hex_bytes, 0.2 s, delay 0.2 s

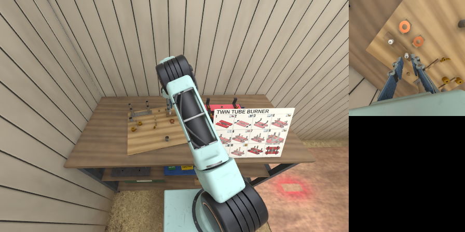R -32 635 643, -1 100 0, -30 -1 -95, 26. Base. Head -2 48. Camera 728, 0 75 66, 100 0 0

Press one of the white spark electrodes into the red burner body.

8097FF8A9800800800CFB800800800800800
